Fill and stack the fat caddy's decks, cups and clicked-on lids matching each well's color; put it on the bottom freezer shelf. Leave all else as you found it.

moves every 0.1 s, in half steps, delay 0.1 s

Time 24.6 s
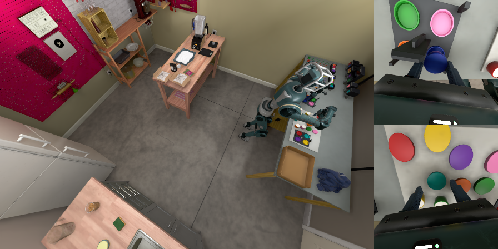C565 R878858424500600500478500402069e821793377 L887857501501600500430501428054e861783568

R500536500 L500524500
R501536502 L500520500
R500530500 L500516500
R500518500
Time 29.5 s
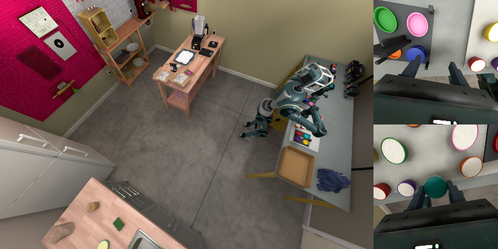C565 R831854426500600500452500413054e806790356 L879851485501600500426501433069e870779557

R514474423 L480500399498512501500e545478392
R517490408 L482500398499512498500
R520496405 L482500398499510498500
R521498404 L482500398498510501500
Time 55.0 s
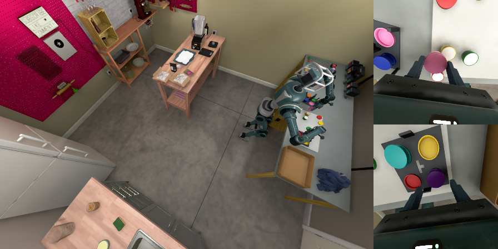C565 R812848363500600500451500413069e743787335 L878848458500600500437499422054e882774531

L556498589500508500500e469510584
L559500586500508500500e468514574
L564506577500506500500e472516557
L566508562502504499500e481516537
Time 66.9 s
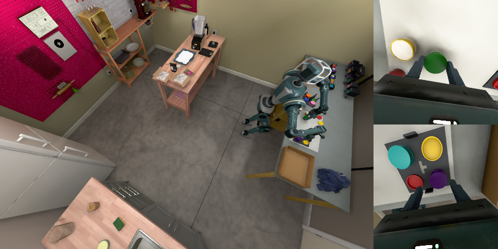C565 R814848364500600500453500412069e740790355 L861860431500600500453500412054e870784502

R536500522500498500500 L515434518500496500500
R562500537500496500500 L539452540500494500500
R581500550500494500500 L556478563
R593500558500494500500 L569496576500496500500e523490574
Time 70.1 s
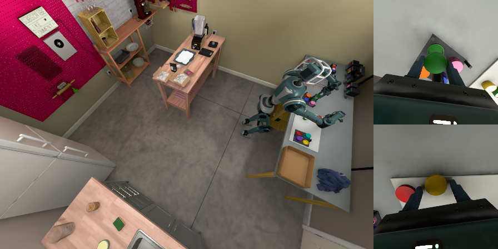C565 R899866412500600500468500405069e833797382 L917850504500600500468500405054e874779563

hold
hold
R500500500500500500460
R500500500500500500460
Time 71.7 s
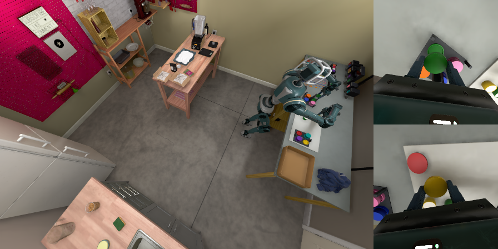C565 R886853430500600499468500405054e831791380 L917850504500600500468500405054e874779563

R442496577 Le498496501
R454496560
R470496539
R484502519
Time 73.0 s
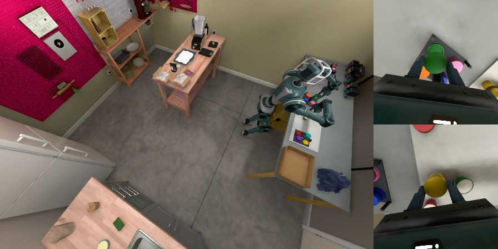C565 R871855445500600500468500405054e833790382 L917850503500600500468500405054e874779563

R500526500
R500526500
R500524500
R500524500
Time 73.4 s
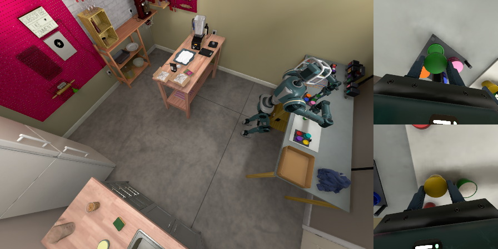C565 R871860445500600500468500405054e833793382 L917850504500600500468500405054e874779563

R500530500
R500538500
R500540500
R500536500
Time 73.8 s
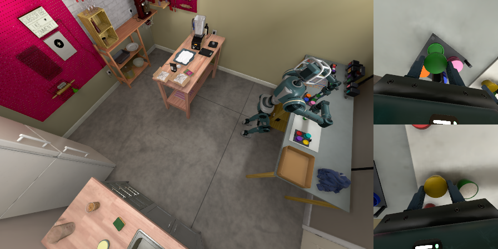C565 R871861445501600499468500405054e833793383 L916849504500600500468500405054e874779562

R500518500
R500498500
R500478500
R499456498 L500498497
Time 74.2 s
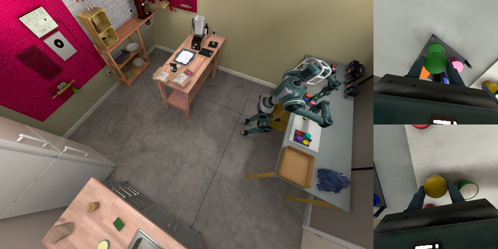C565 R871861445500600500468500405054e833794383 L917850504499600500468500405054e874779563

R493436488 L496498483
R486432470500502500500 L492500462
R475454440 L481502440
R464482413500504500500 L468500425
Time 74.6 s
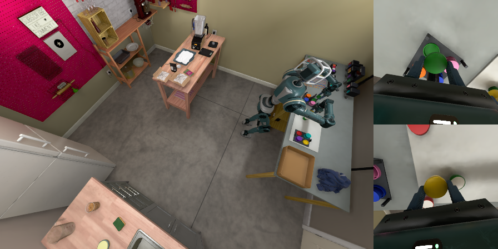C565 R869848441501600500468500405054e831788379 L916850498500600500468500405054e875779560

R459496401 L452500418e512492448
R456498398 L440500420
R456500398500502503500 L434500422
R458498397 L433500423
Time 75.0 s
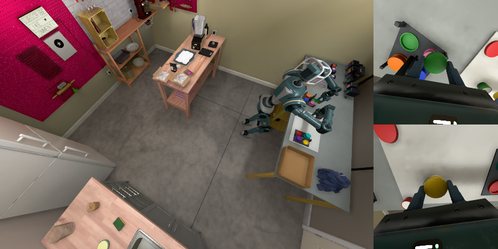C565 R860847420501600500466500406054e815787364 L905850481500600500468500405054e877778550

R459498399498504501500 L433500423
R458498400 L433500423e503494438
R456500398500502500500 L433500423500500500500e499488433
R458500397500502500500 L434500425
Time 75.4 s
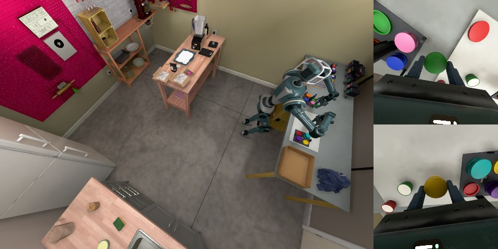C565 R851847398500600500464500407054e795787353 L891850465500600500468500405054e878777538

R458498400 L434500425
R458498400498504501500 L433500423
R458498397 L433502423
R458500397 L434504425
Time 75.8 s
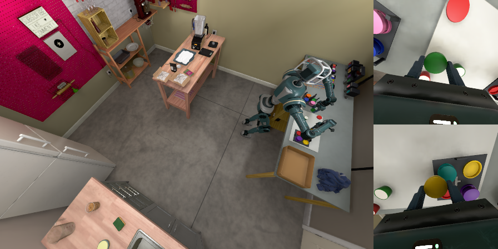C565 R841846377500600500462500407054e775788349 L877849448500600500468500405054e877777523

R459500401499502498500 L440508428e478504424
R462498412 L447512434e476504431
R472498432500502500500 L460512450500500500500
R483498454498502501500 L475510467
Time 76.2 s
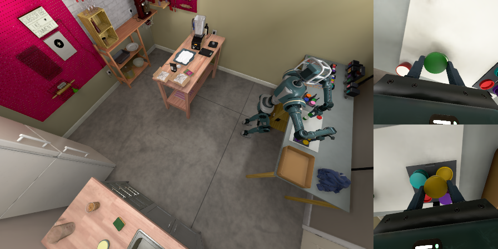C565 R833846357501600500461500408054e760789350 L865851433500600500468500405054e872778507

R492500478 L489506483
R496500493
hold
hold
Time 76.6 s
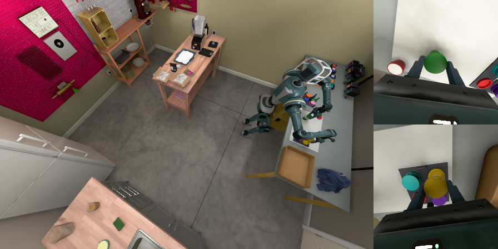C565 R831846353500600500461500408054e757789350 L863852430500600500468500405054e870779502

R497518500 L495512504
R496540498 L490526506
R496552498 L491532505
R497550500 L497528503
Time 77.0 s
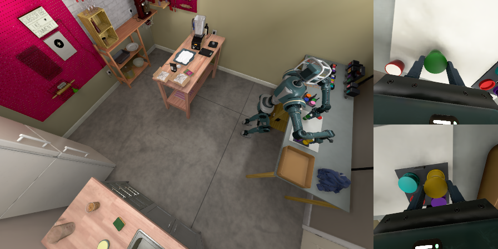C565 R830852352500600500461499408054e756789350 L861856431500600500468500405054e870780503

R498542501 L500526500
R500532500502500499515 L500526500
R500516500 L500528500
R500506500500500500500 L502528499
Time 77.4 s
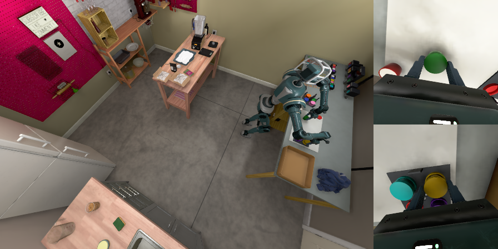C565 R830860352500600500460500408059e757790350 L861861431500600500468500405054e870784502

L500536500
L500546500
L500546500
L500532500
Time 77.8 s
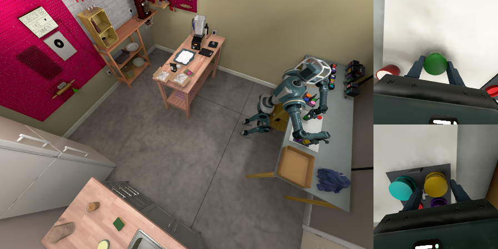C565 R830860353500600500460500408069e757790350 L861863431500600499468500405055e870785502

L500510500e499498498
R502498499 L500488500e500484503
R502486499 L500468500e500476503
R500470500 L500450503
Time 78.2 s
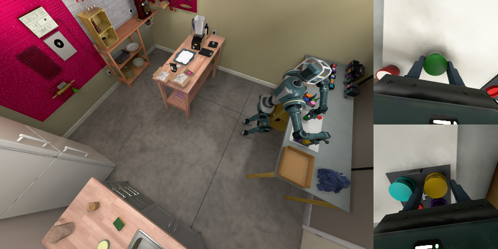C565 R830860352500600500461500408069e757790350 L861862431500600500468500405054e870785502

R498456501 L505438509
R500450500 L515434518
R500456500 L538454542
R500468500 L556480563
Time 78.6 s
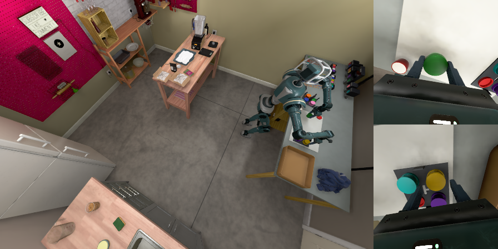C565 R830850352500600500461500408069e756789350 L863849433500600500468500405054e871778505

R501484502 L567496574e522488573
L570498577
R500500500 L568500578
L568500578
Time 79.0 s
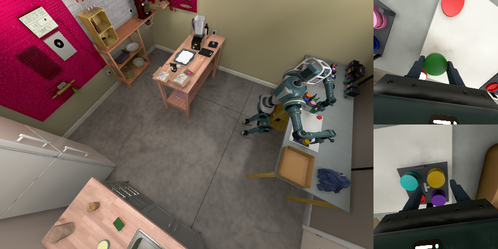C565 R830847353500600500461500408069e756789350 L877848449500600500468500405054e876776520

L568500578
L570500577e503498568
L569500576
L569500576
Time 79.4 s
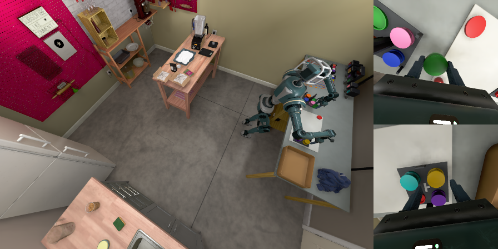C565 R830847353500600500461500408069e756789350 L892848466500600500468500405054e878776536

L570500577
L568500578
L567500577499500498500e493504550
L564500579e492502546
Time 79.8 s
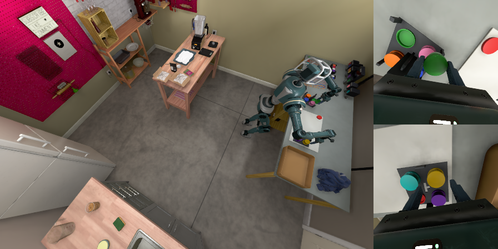C565 R830847353500600500461500408069e756789350 L906848483500600500468500405054e877778549

L553502581e489502549
L538506580e489504546
L523506562
L512504542
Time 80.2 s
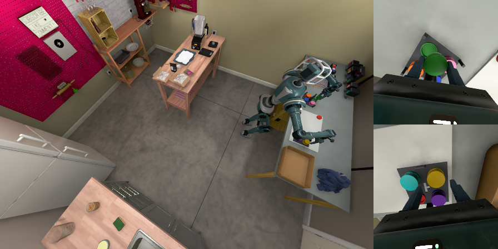C565 R830847353500600500461500408069e756789350 L916849500500600500468500405054e875779559

L504502520
L501500507
hold
L500500500
L500502500
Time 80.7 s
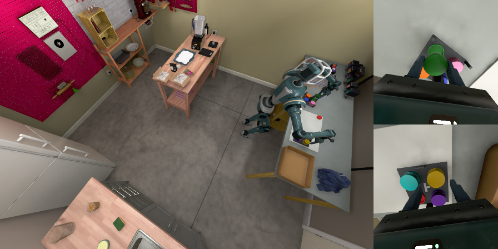C565 R830847353500600500461500408069e756789350 L917850504500600500468500405054e874779563

L499514498
L499530498
L499544498
L500550500
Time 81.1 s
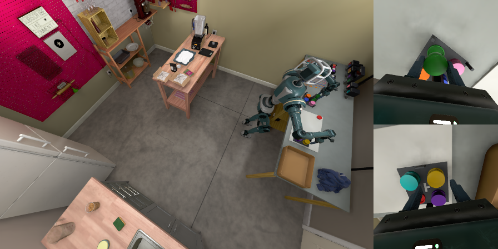C565 R830847353500600500461500408069e756789350 L917854503500600500468500405054e874781562

L502546499
L500538500
L500530500
L500524500500500500515
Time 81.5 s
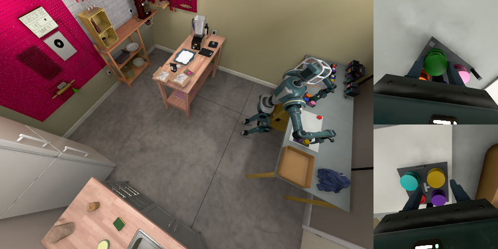C565 R830847353500600500461500408069e756789350 L917863503500600500468500405054e875785561

Le500500497
hold
hold
R501500502 L500498500
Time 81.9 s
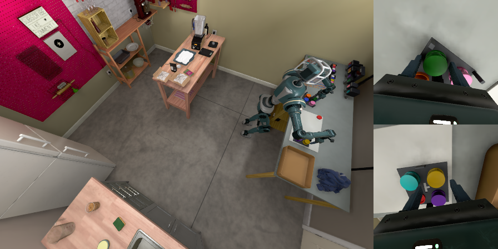C565 R830847353500600500461500408069e756789350 L917865503500600500468500405069e875786561

R513500515 L500482500
R530500532 L500460500
R549500555500498500500e557494494 L498436501e498488504
R563500572 L500420500e495464507
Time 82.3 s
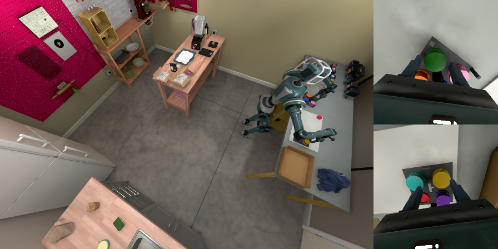C565 R834847357500600500461500408069e759789350 L917860503500600500468500405069e875784561

R573498580500498500500 L500416503e492450506
R572500583500498500500 L498416501
R572500583500498500500 L500434500
R575500583500496500500 L502454499
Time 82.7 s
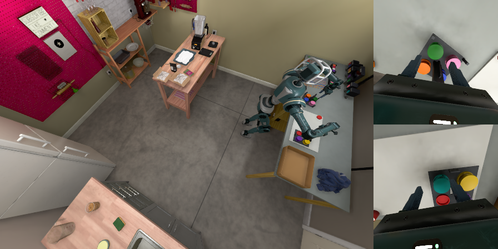C565 R849847374500600500462500407069e777788349 L917842503500600500468500405069e873776563

R575500583 L500478500
R574500584
R574500584502498499500
R575500583
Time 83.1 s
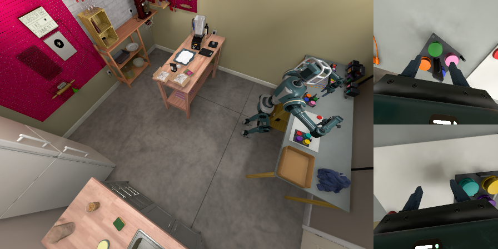C565 R866847392499600500464499407069e798788355 L917838503500600500469500405069e873774563

R575500583500496500500e592492556
R575500583
R574498582500498497500
R572500583500498497500
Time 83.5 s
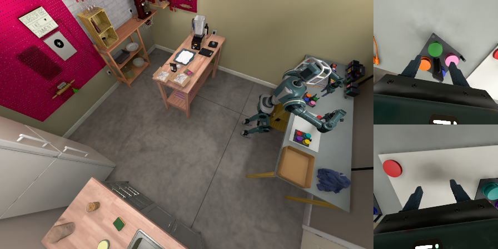C565 R882847409499600500466500406069e818787366 L917838503500600500469500405069e873774563

R574502582
R574508582500496500500
R567526574
R557542565
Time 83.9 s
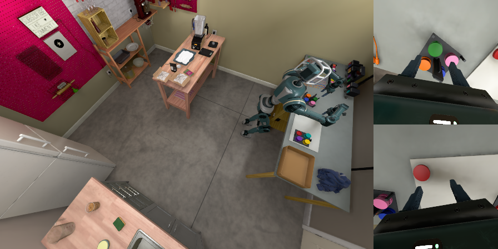C565 R897849426499600500468500405069e834788384 L917838503500600500469500405069e873774563

R541544546500498497500
R529532528
R513516510
R504506502
